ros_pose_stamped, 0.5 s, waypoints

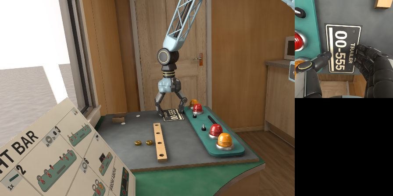R 684 -153 35, 1 0 -100, 97 24 1, 72, tips 0 -50 176, 30 46 178, 0 46 178, -30 46 178. Base. Camera 550 847 381, 24 -94 -26, -97 -22 -9
pose: {position: {x: 0.6843, y: -0.1529, z: 0.0352}, orientation: {x: 0.618, y: 0.787, z: 0.005, w: 0.004}}
gripper: {position: 0.0723}
thumb: {thumb_x: 0.0000, thumb_y: -0.0500, thumb_z: 0.1758}
index: {index_x: 0.0303, index_y: 0.0457, index_z: 0.1779}
middle: {middle_x: 0.0000, middle_y: 0.0456, middle_z: 0.1781}
ring: {ring_x: -0.0303, ring_y: 0.0457, ring_z: 0.1779}
base: {forward: 0.0000, left: 0.0000, turn_left: 0.000}

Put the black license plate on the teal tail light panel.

pose: {position: {x: 0.6838, y: -0.1520, z: 0.0541}, orientation: {x: 0.617, y: 0.787, z: 0.004, w: 0.003}}
gripper: {position: 0.0570}
thumb: {thumb_x: 0.0000, thumb_y: -0.0430, thumb_z: 0.1759}
index: {index_x: 0.0303, index_y: 0.0433, index_z: 0.1779}
middle: {middle_x: 0.0000, middle_y: 0.0426, middle_z: 0.1776}
ring: {ring_x: -0.0303, ring_y: 0.0433, ring_z: 0.1780}
base: {forward: 0.0001, left: 0.0000, turn_left: 0.000}
